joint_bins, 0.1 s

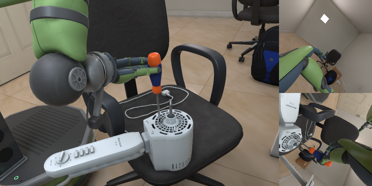R joints 105 67 -23 76 -104 -106 -86, -14 -760 769, 81 -55 -18, 51 83 -23, 21, tips 24 49 145, 22 87 145, 4 83 146. L joints -21 51 0 139 -4 -83 56, 532 -86 1014, 38 -88 -27, -92 -36 -12, 118, tips 15 27 141, 23 -110 144, 6 -110 144. Torso joints 524. Camera -432 -980 987, 72 47 -52, 50 -86 -10

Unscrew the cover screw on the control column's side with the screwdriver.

130 129 132 117 117 126 130 13 128 128 128 128 128 128 128 128 128 128 127 128 128 128 129 128 255 128 128 128 128 128 128 128 128 128 126
